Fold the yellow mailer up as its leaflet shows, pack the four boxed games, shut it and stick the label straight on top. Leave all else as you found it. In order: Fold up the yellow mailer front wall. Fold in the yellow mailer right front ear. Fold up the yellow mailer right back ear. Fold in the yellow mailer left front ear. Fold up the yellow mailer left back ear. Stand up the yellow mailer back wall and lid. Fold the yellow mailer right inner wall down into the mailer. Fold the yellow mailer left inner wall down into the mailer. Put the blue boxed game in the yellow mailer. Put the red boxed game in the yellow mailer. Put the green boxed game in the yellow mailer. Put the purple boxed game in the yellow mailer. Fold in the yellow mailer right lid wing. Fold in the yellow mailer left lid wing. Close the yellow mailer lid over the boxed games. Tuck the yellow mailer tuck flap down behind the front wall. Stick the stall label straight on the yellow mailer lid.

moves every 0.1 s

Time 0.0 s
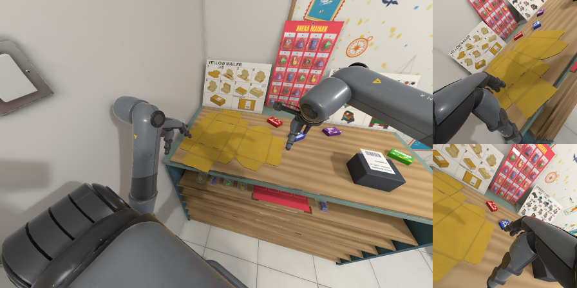C545 R571586346499600500554500584096t517487622i529606624m506607625r482607621e609539251 L462599352500600500445500416096t517513622i529394623m506393625r482393621e442621280 E533544

hold
B500500497
B501500488
B502500476
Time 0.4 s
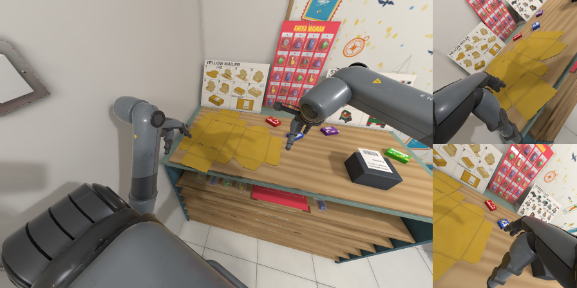C545 R571586346499600500554500584096t517487622i529606624m506607625r482607621e609539252 L462599352500600500445500416096t517513622i529394623m506393625r482393621e442621279 E533544

R502500499 L502500500 B502500463
B503500453
B504500444
L501499500 B505500437
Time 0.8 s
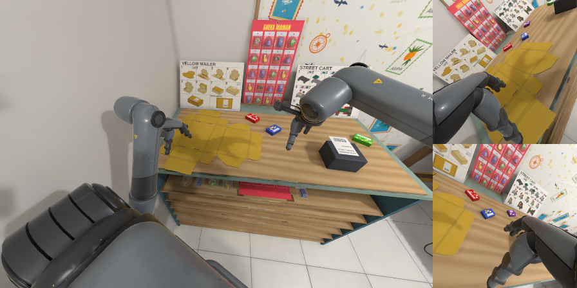C545 R571586346499600500554500584096t517487622i529606624m506607625r482607621e608539253 L463599352500600500445500416096t517513622i529394623m506393625r482393621e441621278 E533544

R501500500 B505500431
L501500500 B505500426
R501500499 B505500422
B505500421
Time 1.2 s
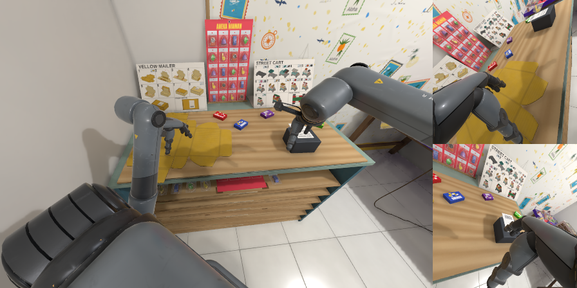C545 R571586346499600500554501584096t517487622i529606624m506607625r482607621e608539254 L463600352500600500445500416096t517513622i529394623m506393625r482393621e440621278 E533544

B505499422
B506500424
B505500429
B505500435
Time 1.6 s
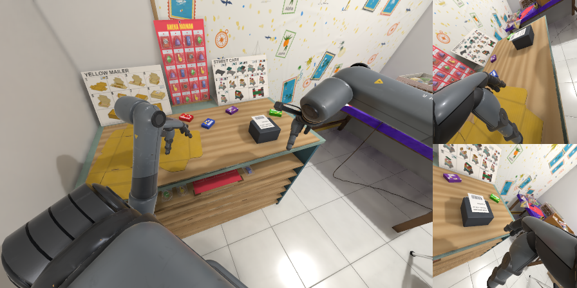C545 R571586346499600500554501584096t517487622i529606624m506607625r482607621e608539253 L463600352500600500445499416096t517513622i529394623m506393625r482393621e440620278 E533544

B504500443
B503500452
B503500463
R498499500 L498500499 B502500474
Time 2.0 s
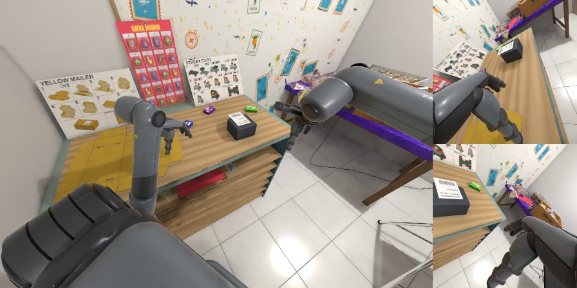C545 R571586346499600500554500584096t517487622i529606624m506607625r482607621e609539252 L463599352499600500445500416096t517513622i529394623m506393625r482393621e441621280 E533544

R498500501 L498500500 B501500485
R498500501 L498500500 B503500497
B514500508
B530500517
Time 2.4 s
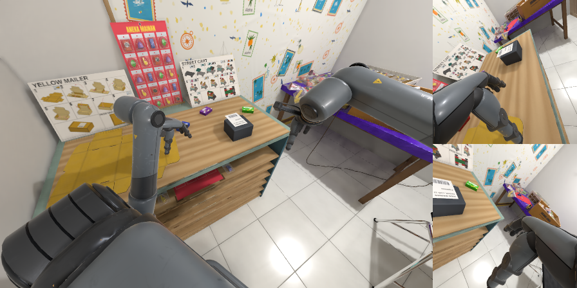C544 R571585347499600501554500584096t517487622i529606624m506607625r482607621e609540251 L463599353500600501445500416096t517513622i529394623m506393625r482393621e443621281 E533544

B542501523
R503505506 L503503505 B545501524
B538501520
L498499498 B524500510
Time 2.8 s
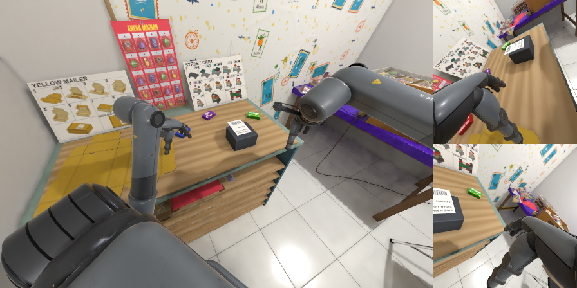C545 R570587346499600499554501584096t517487622i529606623m506607625r482607621e607539247 L462600351499600499445499416096t517513622i529394623m506393625r482393621e441620277 E533544

R497495494
B500500499
B500500501
B502500502
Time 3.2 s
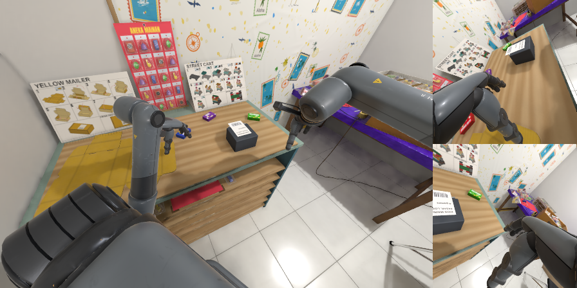C544 R571585347499600500554500584096t517487622i529606623m506607625r482607621e609540252 L462599352500600500445500416096t517513622i529394623m506393625r482393621e443621281 E533544

B504500503
L501501502 B505500503
B506500504
B507500504
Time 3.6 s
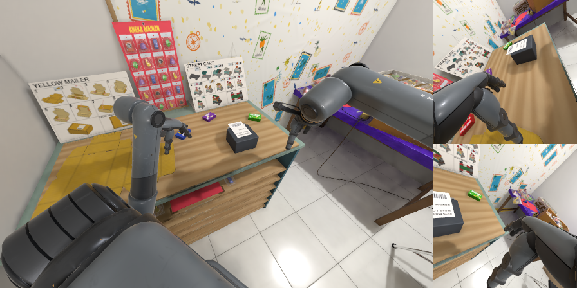C545 R571586346499600500554500584096t517487622i529606623m506607625r482607621e609539251 L462599352500600500445500416096t517513622i529394623m506393625r482393621e442621280 E533544

B508500505
B508500505
B509500505
B509500505
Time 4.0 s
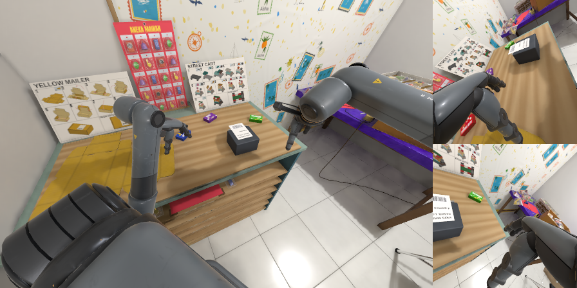C545 R571586346499600500554500584096t517487622i529606623m506607625r482607621e609539250 L462599352500600500445500416096t517513622i529394623m506393625r482393621e442621279 E533544

B510500505
B510500505
B510500505
B510500506
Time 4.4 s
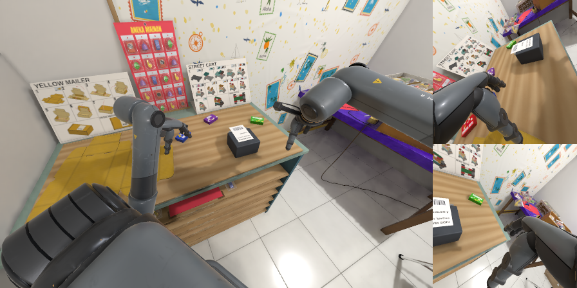C545 R571586346499600500554501584096t517487622i529606623m506607625r482607621e609539250 L462599352500600500445500416096t517513622i529394623m506393625r482393621e442620279 E533544

B511500506
B511500506
B511500505
B510500505
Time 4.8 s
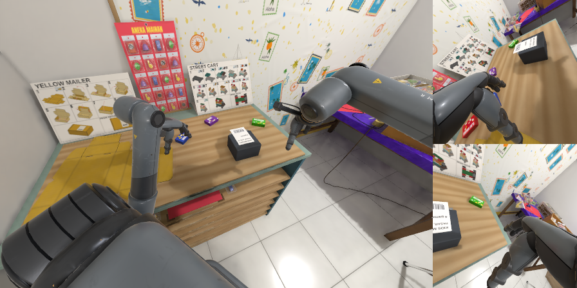C545 R571586346499600500554500584096t517487622i529606623m506607625r482607621e609539250 L462599352500600500445500416096t517513622i529394623m506393625r482393621e442621279 E533544

B510500505
B509500506
B509500505
B508500504
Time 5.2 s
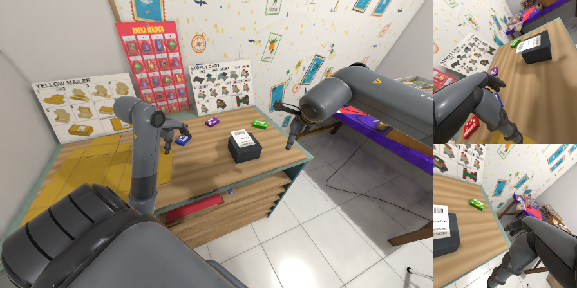C545 R571586346499600500554500584096t517487622i529606623m506607625r482607621e609539250 L462599352500600500445500416096t517513622i529394623m506393625r482393621e442621280 E533544

B508500504
B507500504
B506500503
B505500502
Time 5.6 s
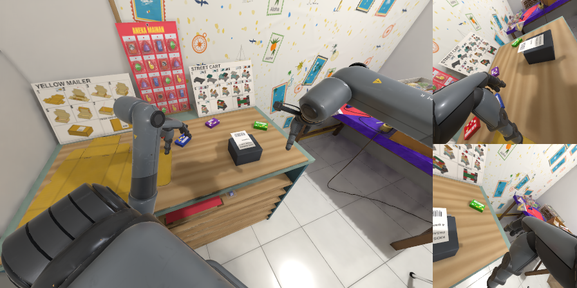C545 R571586346499600500554501584096t517487622i529606623m506607625r482607621e609539251 L462599352500600500445500416096t517513622i529394623m506393625r482393621e442621280 E533544

B504500502
B503500502
hold
hold
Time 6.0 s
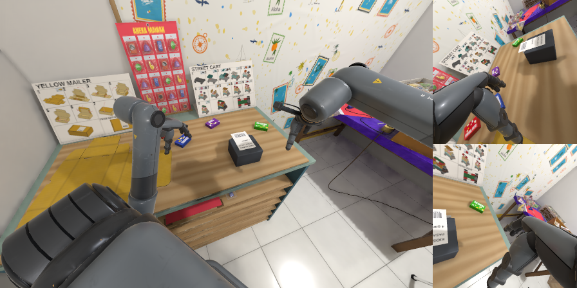C545 R571586346499600500554501584096t517487622i529606623m506607625r482607621e609539251 L462599352500600500445500416096t517513622i529394623m506393625r482393621e442621280 E533544

B501500500
hold
B501500501
B502500501
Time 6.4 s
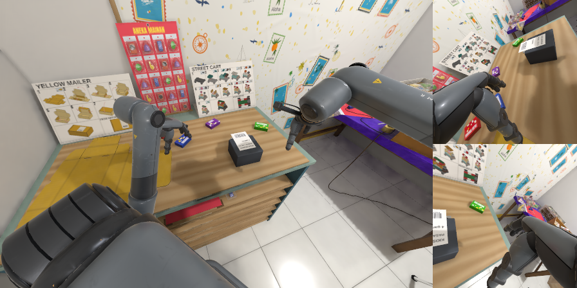C545 R571586346499600500554500584096t517487622i529606623m506607625r482607621e609539251 L462599352500600500445500416096t517513622i529394623m506393625r482393621e442621280 E533544

B503500501
B503500502
B504500502
B504500503
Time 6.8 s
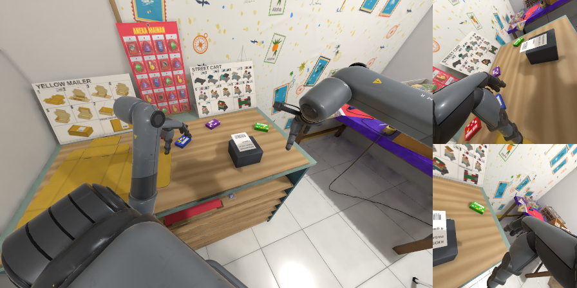C545 R571586346499600500554500584096t517487622i529606623m506607625r482607621e609539251 L462599352500600500445500416096t517513622i529394623m506393625r482393621e442621280 E533544

B504500503
B505500503
B506500503
B505500503
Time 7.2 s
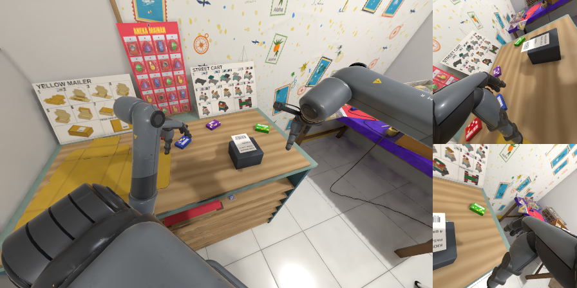C545 R571586346499600500554500584096t517487622i529606623m506607625r482607621e609539251 L462599352500600500445500416096t517513622i529394623m506393625r482393621e442621280 E533544

B505500503
B505500502
B505500502
B505500503
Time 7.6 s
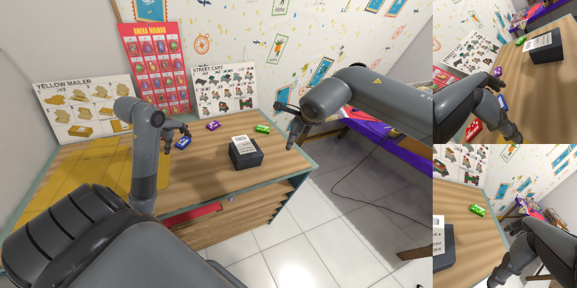C545 R571586346499600500554500584096t517487622i529606623m506607625r482607621e609539251 L462599352500600500445500416096t517513622i529394623m506393625r482393621e442621280 E533544

B505500503
B504500502
B503500502
B503500502
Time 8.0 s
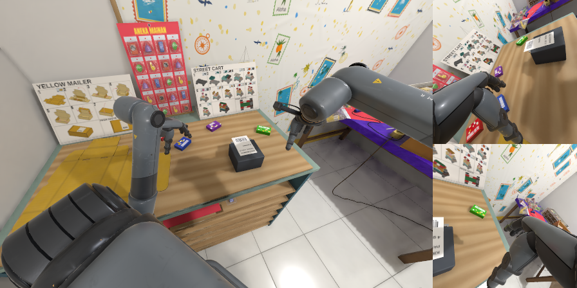C545 R571586346499600500554500584096t517487622i529606623m506607625r482607621e609539251 L462599352500600500445500416096t517513622i529394623m506393625r482393621e442621280 E533544

B503500501
B502500501
hold
B501500500
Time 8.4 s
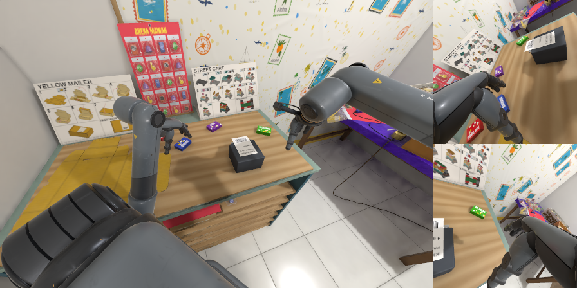C545 R571586346499600500554500584096t517487622i529606623m506607625r482607621e609539251 L462599352500600500445500416096t517513622i529394623m506393625r482393621e442621280 E533544

B501500502
B500500508
B498500519
R498500501 B496500532
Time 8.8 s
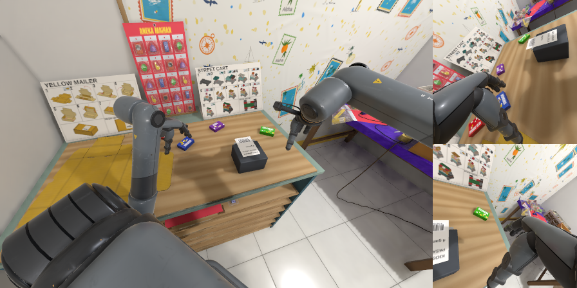C545 R570586346499600500554501584096t517487622i529606623m506607625r482607621e608539251 L462599352499600500445500416096t517513622i529394623m506393625r482393621e442620280 E533544

R497499500 L497500499 B495500543
B495500551
B494500558
R500500501 L500500500 B493500565
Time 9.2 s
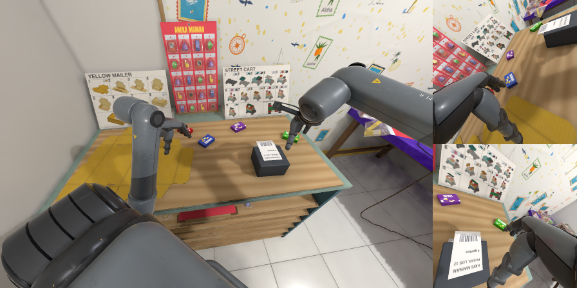C545 R570586346499600500554501584096t517487622i529606623m506607625r482607621e610539249 L462600352500600500445500416096t517513622i529394623m506393625r482393621e444620281 E533544

B493499571
B493499576
B492499578
R499500500 Le504501501 B492499580
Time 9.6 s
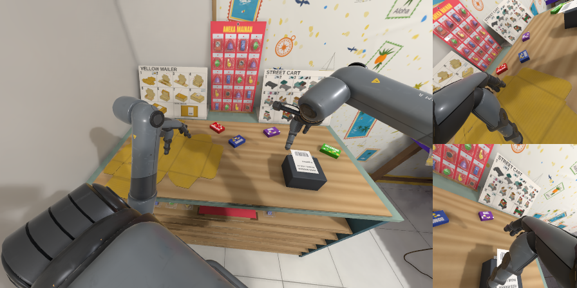C545 R570586346499600500554501584096t517487622i529606623m506607625r482607621e610539248 L462600352500600500445500416096t517513622i529394623m506393625r482393621e444621281 E533544

B492499580
B492499578
B492499574
B493499570
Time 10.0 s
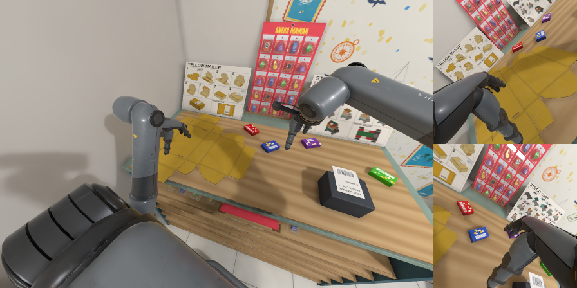C545 R570586347499600500554501584096t517487622i529606623m506607625r482607621e610539249 L462599352500600500445500416096t517513622i529394623m506393625r482393621e445621282 E533544

B493499564
R501500499 B494499556
B495500547
R502500499 B496500538
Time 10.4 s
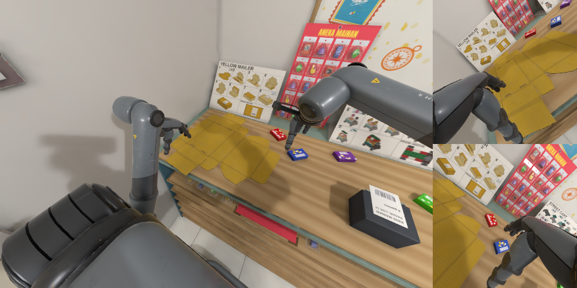C545 R570585346499600500554500584096t517487622i529606623m506607625r482607621e609539250 L462599352500600500445500416096t517513622i529394623m506393625r482393621e445621281 E533544

B497500529
L502500500 B498500519
hold
R502500499 Le496499500
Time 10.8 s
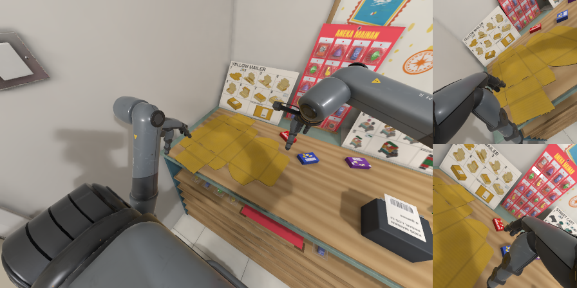C545 R570586346499600500554500584096t517487622i529606623m506607625r482607621e609539251 L462599352500600500445500416096t517513622i529394623m506393625r482393621e444621280 E533544

L501499500
hold
hold
hold
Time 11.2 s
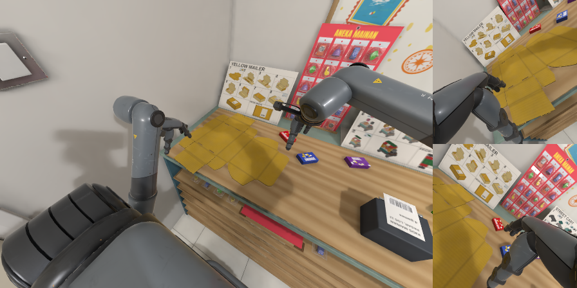C545 R571586346499600500554500584096t517487622i529606623m506607625r482607621e609539251 L462599352500600500445500416096t517513622i529394623m506393625r482393621e442620280 E533544

hold
R500501500e500498500 L500501500e500497495
Re500495500 Le500494491
Re501493500 Le500490487
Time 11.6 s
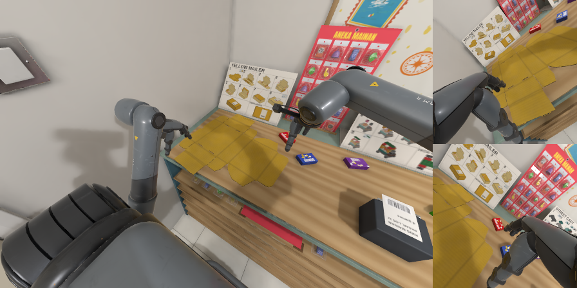C545 R571588346499600500554500584096t517487622i529606623m506607625r482607621e609541251 L462602352500600500445500416096t517513622i529394623m506393625r482393621e442622278 E533544

Re501492500 Le499487484
Re501490500 Le500485483
Re501489500 Le500485483
Re500490500 L501500500e500485484
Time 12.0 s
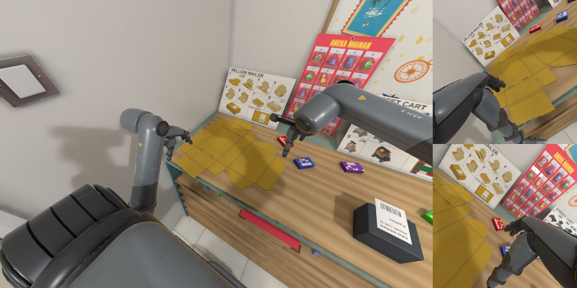C545 R571595346499600500554500584096t517487622i529606623m506607625r482607621e609543251 L462609352500600500445500416096t517513622i529394623m506393625r482393621e442622271 E533544

Re500491500 Le501486486
R500499499e500492500 Le501488489
Re500495501 L500499500
hold
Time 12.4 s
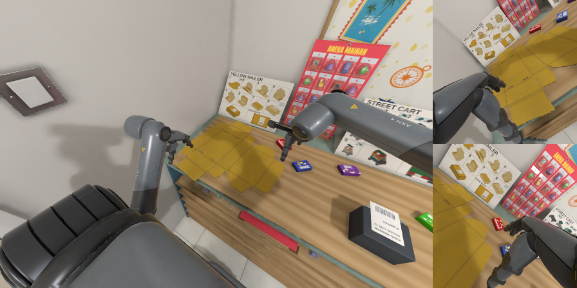C545 R571601346499600500554500584096t517487622i529606623m506607625r482607621e609546251 L462614352500600500445500416096t517513622i529394623m506393625r482393621e442623267 E533544

hold
L500500500
E488505
E461516
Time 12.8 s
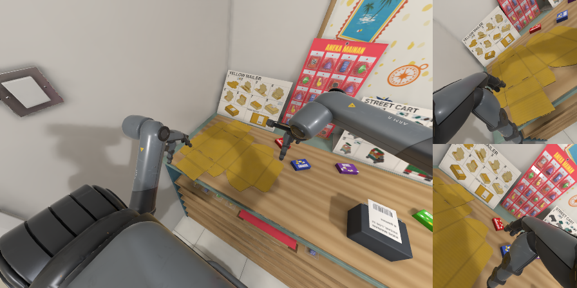C545 R567600348499600500552500586096t517487622i529606623m506607625r482607621e608546254 L459614351500600500448500415096t517513622i529394623m506393625r482393621e441623265 E532545

E428530
E403541
E395544
E409538
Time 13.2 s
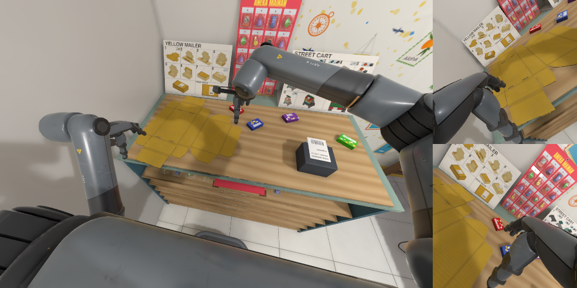C555 R516597366499600500515500599096t517487622i529606623m506607625r482607621e590542295 L414610328500600500484500401096t517513622i529394623m506393625r482393621e431619242 E509554

E440525
hold
hold
hold
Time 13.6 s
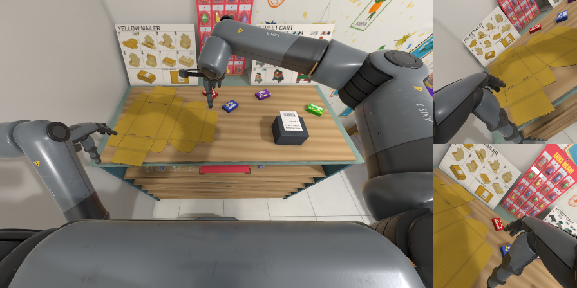C558 R495595368499600500500500600096t517487622i529606623m506607625r482607621e578541309 L400609314500600500499500400096t517513622i529394623m506393625r482393621e430618232 E500558

hold
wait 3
Lm500505500r500501500
Lm500529496r502518501
Lm500553478r504547491
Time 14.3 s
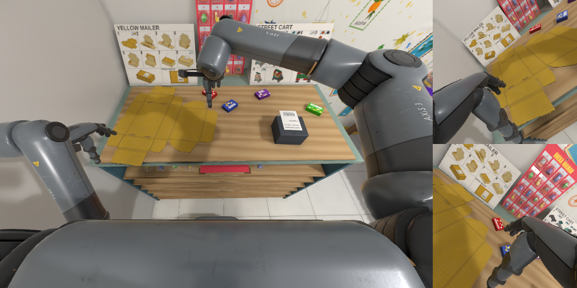C558 R494595368499600500500500600096t517487622i529606623m506607625r482607621e578540309 L400609314500600500500500400093t517513622i529394623m506412623r483404622e430618232 E500558

Li500501500m500553461r505562462
Lm500532456r503546447
Lm500512471
hold
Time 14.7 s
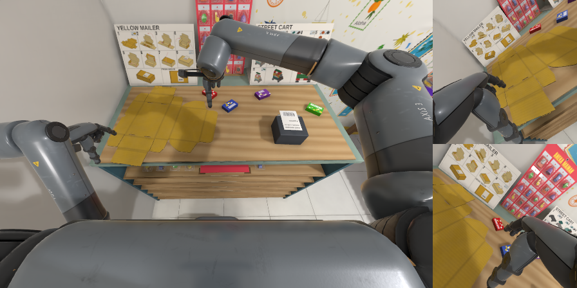C558 R494595368499600500500500600096t517487622i529606623m506607625r482607621e578540309 L400609314500600500500500400071t517513622i529395624m506455578r487460573e430618232 E500558

Lr500500494
L501500501500500499500t500498501i499506502m500500499
L504500514498496495500t500493502i499513502e489496507
L508502529495491490500t500489502i499516499e484495521
